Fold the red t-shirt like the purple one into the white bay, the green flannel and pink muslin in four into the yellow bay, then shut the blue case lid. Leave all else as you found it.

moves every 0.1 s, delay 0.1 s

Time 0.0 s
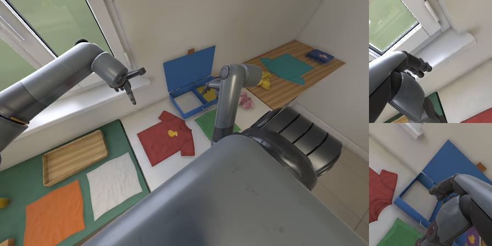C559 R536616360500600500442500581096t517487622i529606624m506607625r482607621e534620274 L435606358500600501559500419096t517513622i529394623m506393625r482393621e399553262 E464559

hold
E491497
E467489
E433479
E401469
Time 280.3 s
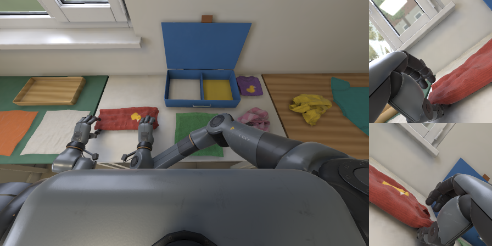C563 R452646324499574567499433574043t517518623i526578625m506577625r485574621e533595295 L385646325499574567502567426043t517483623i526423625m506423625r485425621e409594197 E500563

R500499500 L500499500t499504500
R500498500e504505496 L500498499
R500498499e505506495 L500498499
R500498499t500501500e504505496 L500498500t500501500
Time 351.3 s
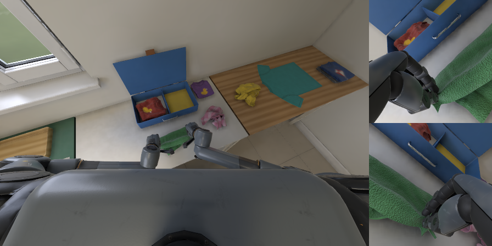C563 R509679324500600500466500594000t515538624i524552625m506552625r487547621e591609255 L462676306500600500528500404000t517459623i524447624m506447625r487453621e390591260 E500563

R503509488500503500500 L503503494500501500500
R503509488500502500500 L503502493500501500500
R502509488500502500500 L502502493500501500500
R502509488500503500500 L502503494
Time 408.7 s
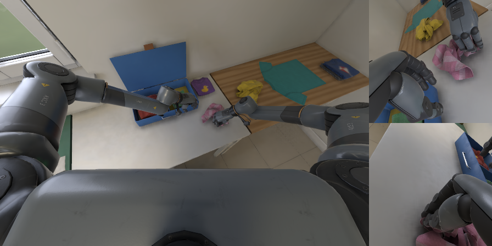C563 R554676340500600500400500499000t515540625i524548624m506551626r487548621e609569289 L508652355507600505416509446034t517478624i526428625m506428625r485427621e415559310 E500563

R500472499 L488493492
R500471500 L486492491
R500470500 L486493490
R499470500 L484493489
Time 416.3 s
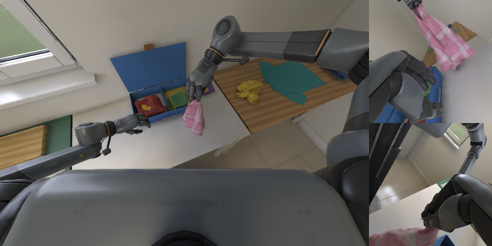C563 R513596330489599489435484426000t514541624i524548624m506552626r487548621e598536305 L450639317535591523424542451034t517478624i526428625m506428625r485427621e374560233 E500563

R499497501502486498500
R499498500502486498500
R499497500502487499500
R499497500502487499500
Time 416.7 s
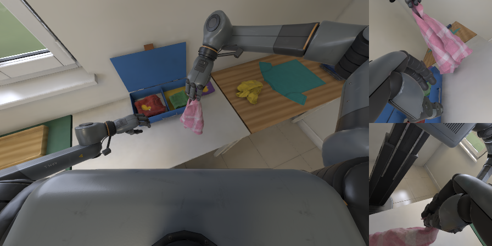C563 R513595330494599490452488413000t514542624i524548624m506553626r487548621e592535309 L450639317535591523424542451034t517478624i526428625m506428625r485427621e374560233 E500563

R499497500502489499500
R499498500501492499500
R499499500501496499500
hold
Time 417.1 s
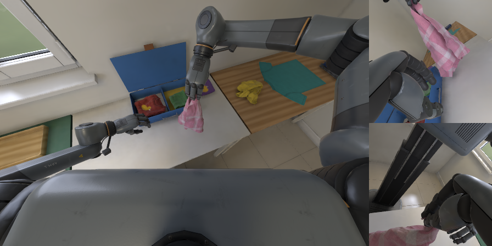C563 R513594331497600491467491406000t513542624i524548624m506553626r487548621e588534311 L450639317535591523424542451034t517478624i526428625m506428625r485427621e374560233 E500563

hold
hold
hold
hold
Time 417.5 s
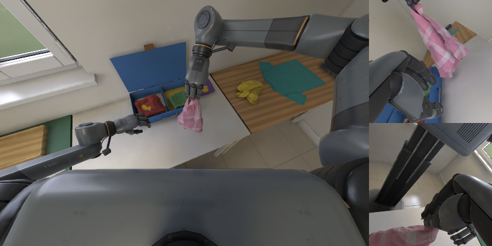C563 R513594331497600492467492406000t513542624i524548624m506553626r487548621e588534311 L450639317535591523424542451034t517478624i526428625m506428625r485427621e374560233 E500563

hold
hold
hold
hold
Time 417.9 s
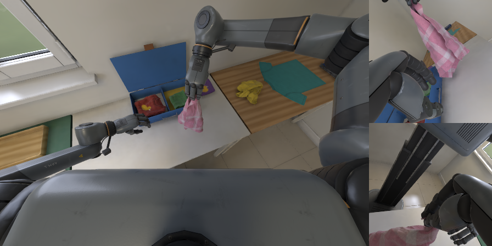C563 R513594331497600492467492406000t513542624i524548624m506553626r487548621e588534311 L450639317535591523424542451034t517478624i526428625m506428625r485427621e374560233 E500563

hold
hold
hold
hold
hold
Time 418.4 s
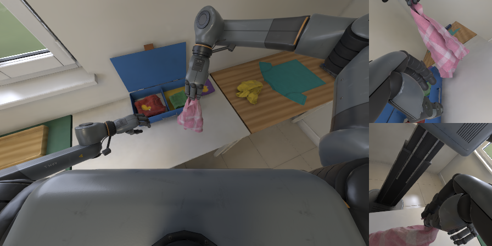C563 R513594331497600492467492406000t513542624i524548624m506553626r487548621e588534311 L450639317535591523424542451034t517478624i526428625m506428625r485427621e374560233 E500563

hold
hold
hold
hold
L503501501497499497500t500497500i500502500m500501500r500503500
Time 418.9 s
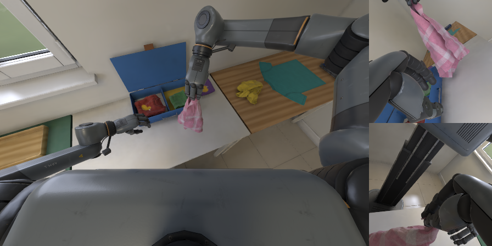C563 R513594331497600492467492406000t513542624i524548624m506553626r487548621e588534311 L450639317535591523424542451034t517478624i526428625m506428625r485427621e374560233 E500563

L506503501494497494500t500498500m500502500
L509504502492496491500r500502500
L511505503490495489500
L512505504488494488500
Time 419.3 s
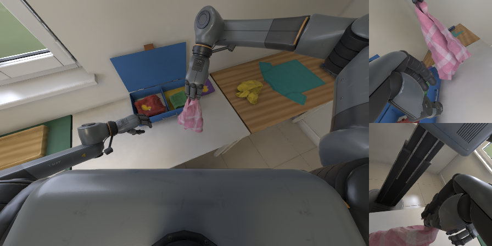C563 R513594331497600492467492406000t513542624i524548624m506553626r487548621e588534311 L452640318542589518429544445030t517476624i526429625m506429625r485430621e374563235 E500563

L513505503488494488500
L513506503488494488500
L512506502488494488500
L512506502488494488500
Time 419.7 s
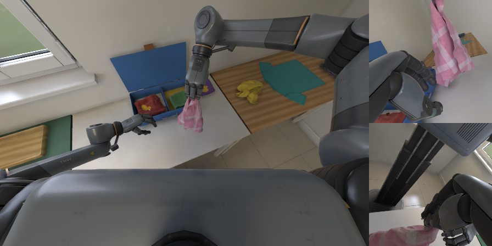C563 R513594331497600492467492406000t513542624i524548624m506553626r487548621e588534311 L459643319557582506443545431030t517476624i526430625m506430625r485430621e376569238 E500563

L513506503489494488500
L512507503489494488500
L512507502488494489500
L512507502488494489500e508517501
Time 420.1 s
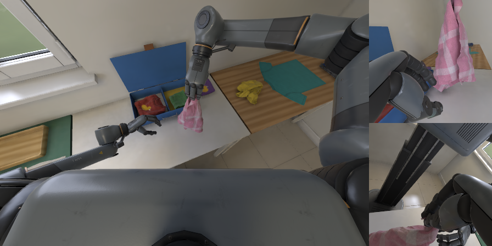C563 R513594331497600492467492406000t513542624i524548624m506553626r487548621e588534311 L465645320571570498458541419030t517476624i526430625m506430625r485430621e378576240 E500563

L513506502489494488500
L513507502489494488500
L513507502488494488500
L513507502488494488500
